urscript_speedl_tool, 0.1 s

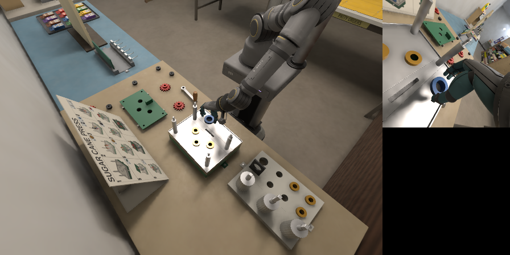R 75 638 475, 0 100 0, -76 0 65, 52, tips 13 4 105, 18 69 105, 4 68 105. Base. Camera 718, 0 83 55, 100 1 0

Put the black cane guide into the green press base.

speedl(in_tool([0.012, -0.041, -0.176, -0.01, 0.00, -0.22]), a=5)
rq_move(67)
set_thumb([0.000, 0.013, 0.001])
set_index([0.000, 0.000, 0.000])
set_middle([0.000, 0.000, 0.000])
set_base([0.000, 0.000, 0.00])
